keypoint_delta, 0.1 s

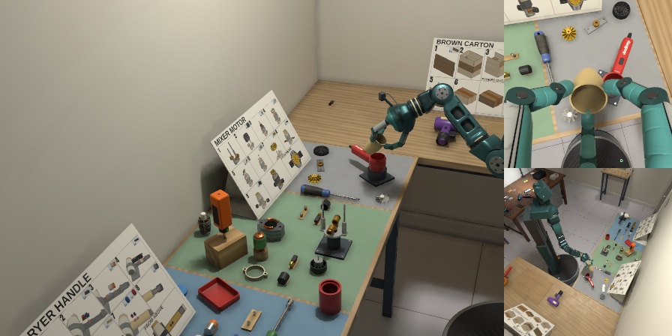R 349 937 1680, -47 81 36, 85 30 43, 42, tips 0 -29 152, 26 15 152, -25 15 152. Base. Camera 1134, -4 52 85, 100 8 0

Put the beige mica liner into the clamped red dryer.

R491492525530522494509510475t500509497i487492495m513495495 B500500500
